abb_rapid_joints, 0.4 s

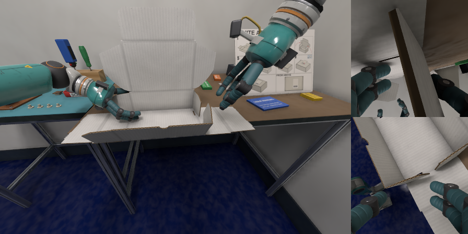R joints 58 66 -45 114 -92 71 -99, 443 -157 918, 11 44 -89, 90 -42 -9, 60, tips 0 -40 145, 12 37 148, -12 37 148. L joints 55 32 -29 54 -74 73 -13, 566 87 834, 1 -87 -50, 95 -14 27, 53, tips 0 36 146, 12 -34 147, -12 -34 147. Torso joints 473. Base. Head -6 35. Camera 194 -9 1042, 82 -8 -57, -10 -99 0
T_ROB_R: MoveAbsJ [57.6,65.6,-44.7,113.7,-92.0,70.6,-99.1], vmax, fine, tool0;
T_ROB_R: g_MoveTo 60.2;
T_ROB_R: Set_thumb [0.0,-40.3,144.8];
T_ROB_R: Set_index [11.5,36.7,147.9];
T_ROB_R: Set_middle [-11.5,37.1,147.8];
T_ROB_L: MoveAbsJ [54.7,31.8,-29.2,53.9,-73.6,73.4,-13.2], vmax, fine, tool0;
T_ROB_L: g_MoveTo 52.7;
T_ROB_L: Set_thumb [0.0,35.8,145.6];
T_ROB_L: Set_index [11.5,-34.3,146.6];
T_ROB_L: Set_middle [-11.5,-33.8,146.8];
Set_torso [472.8];
Set_base [0.0,0.0,0.0];
Set_head [-5.9,35.0];

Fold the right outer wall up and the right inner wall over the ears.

T_ROB_R: MoveAbsJ [38.4,77.7,-36.3,120.5,-89.6,51.8,-76.6], vmax, fine, tool0;
T_ROB_R: g_MoveTo 64.9;
T_ROB_R: Set_thumb [0.0,-41.5,144.9];
T_ROB_R: Set_index [11.5,41.0,147.5];
T_ROB_R: Set_middle [-11.5,40.0,146.9];
T_ROB_L: MoveAbsJ [54.0,31.6,-29.5,53.7,-74.4,72.3,-14.1], vmax, fine, tool0;
T_ROB_L: g_MoveTo 51.0;
T_ROB_L: Set_thumb [0.0,31.4,145.6];
T_ROB_L: Set_index [11.5,-39.2,148.4];
T_ROB_L: Set_middle [-11.5,-34.1,146.9];
Set_torso [472.0];
Set_base [0.1,-0.1,0.0];
